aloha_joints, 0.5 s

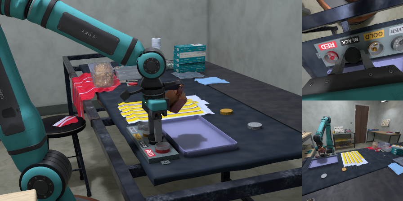R joints 21 -19 139 0 60 -16, 389 -123 42, 1 0 -100, 8 100 0, 46. Camera -7 -1170 464, 33 90 -27, 93 -36 -5
[0.362, -0.334, 2.420, 0.003, 1.049, -0.280, 0.42]

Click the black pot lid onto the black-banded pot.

[0.360, -0.316, 2.438, 0.001, 1.022, -0.277, 0.33]
